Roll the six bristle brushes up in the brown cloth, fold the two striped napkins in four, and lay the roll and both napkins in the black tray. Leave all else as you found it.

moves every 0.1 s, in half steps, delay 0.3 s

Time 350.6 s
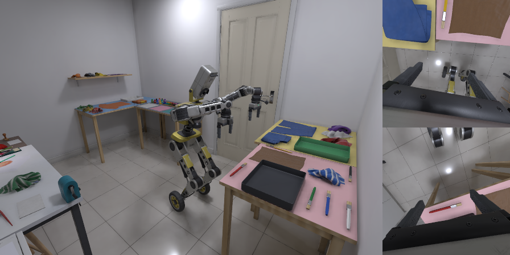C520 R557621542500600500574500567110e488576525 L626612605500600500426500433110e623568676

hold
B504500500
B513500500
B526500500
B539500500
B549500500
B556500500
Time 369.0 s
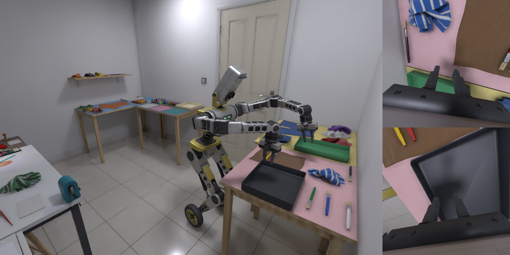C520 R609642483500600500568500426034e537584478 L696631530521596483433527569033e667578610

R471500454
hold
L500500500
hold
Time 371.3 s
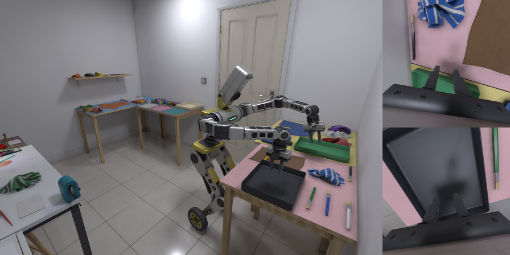C520 R613641462500600500569500428034e541585466 L706631528522596483430527566033e675578606

B508500503
B508500504
B509500505
B509500505
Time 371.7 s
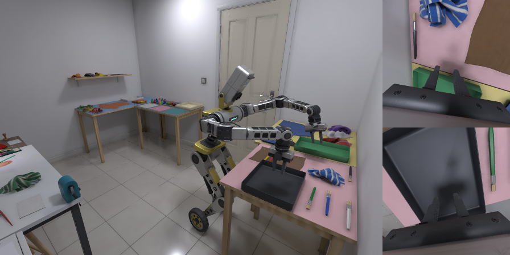C520 R616641461500600500570500429034e544585464 L709631527522596484430527566033e677578605

B510501504
B510501504
B510500505
B510499505
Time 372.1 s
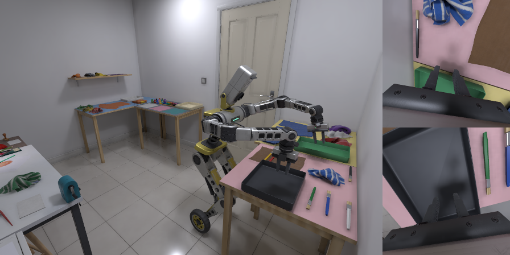C520 R621641458500600500571500430034e549585461 L712631526522596484429527565033e679578604

B511500505
B511500505
B510500505
B510500505
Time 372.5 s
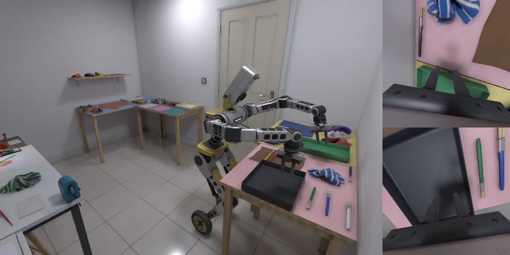C520 R625641456500600500572500431034e554585457 L716631525522596484428527564033e682578602

B510500505
B510500505
B510500505
B509500504
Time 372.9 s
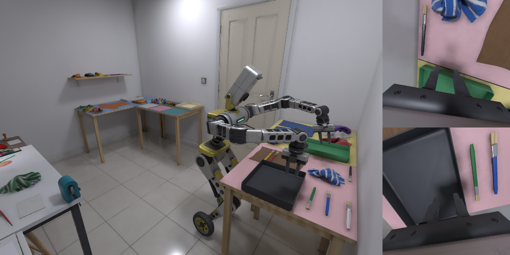C520 R631641454500600500573500432034e559585454 L721631524523596485427527562033e685578601

B508500504
B508500504
B507500504
B506500503
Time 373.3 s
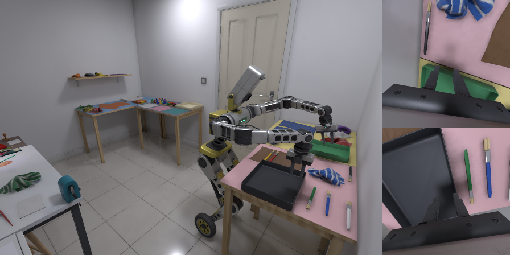C520 R636641452500600500574500433034e564585451 L724631524523596485426527561033e688578600

B506500503
B505500502
B504500502
B503500501
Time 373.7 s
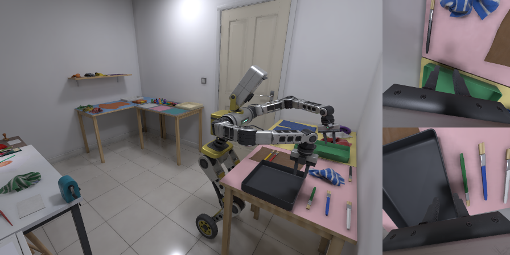C520 R639641451500600500575500434034e567585449 L727631523523596485425527561033e690578599

B503500501
hold
hold
hold
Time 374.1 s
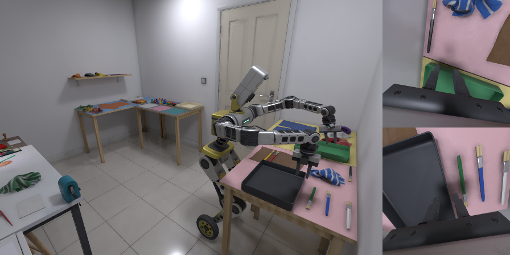C520 R641641450500600500575500434034e569585448 L729631523523596485425527560033e691578599

hold
hold
hold
hold
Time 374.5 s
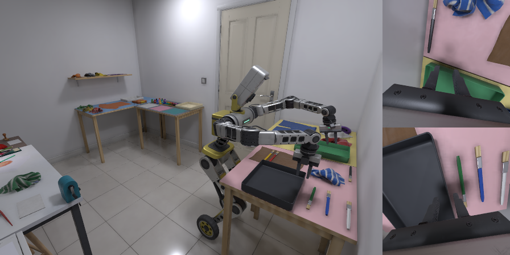C520 R641641450500600500575500434034e569585448 L729631523523596485425527560033e691578599

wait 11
R506512490 L506520473497500498500
R512524479 L512542447496502495497
R515530474 L513552436496502495500
R515526474500498500497 L513548436494502494500
R515526477 L512546438493500496500
R515526477 L512548438493500496496
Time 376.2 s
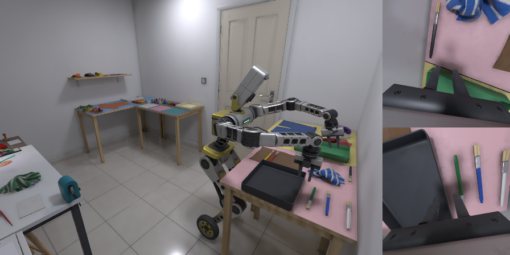C520 R643646446500600500575500434034e571587449 L731638514525595483426530560030e691582590

R514526476 L514548439494502494500
R514526476 L514548439494502494500
R515526474 L513548436492502493500
R515526478500498500500 L513544441494502494500
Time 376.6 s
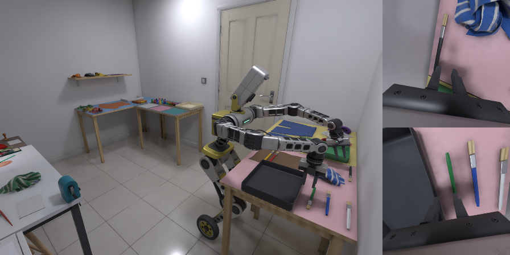C520 R647651441500600500576500435031e575591450 L734649500528593478428536559026e689590577

R510516487 L508526465
hold
L500498500498500499500
hold
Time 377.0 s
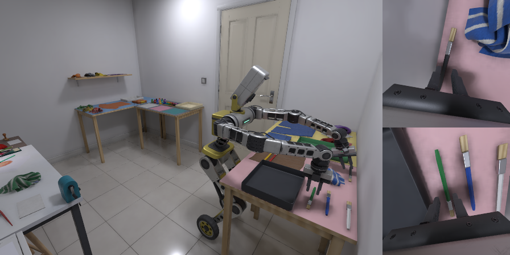C520 R649657436500600500576501435031e579594451 L736658488531592475429540559026e684598565

hold
hold
hold
hold
R501498498
